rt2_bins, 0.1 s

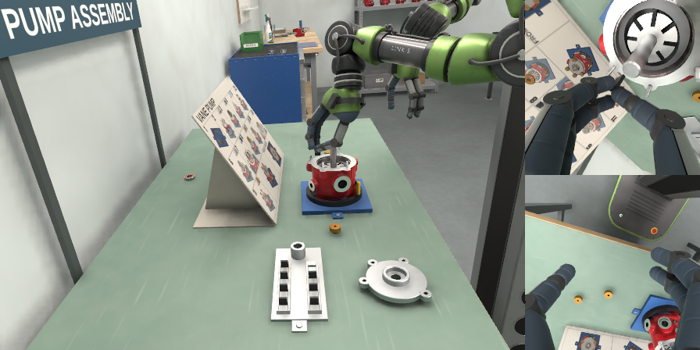R 160 -194 1000, 0 0 -100, -47 88 0, 82, tips 0 -51 145, 12 49 146, -12 49 146. L 384 78 997, 51 -6 -86, -63 66 -42, 0, tips 0 7 144, 12 -6 146, -12 -3 145. Base. Camera 328 933 1319, 20 -89 -41, -98 -18 -9

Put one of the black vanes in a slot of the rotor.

0 128 128 128 128 128 128 87 128 128 128 128 128 128 128 128 128 127 128 125 128 129 129 255 128 128 128 128 128 128 128 128 128 128 128 128
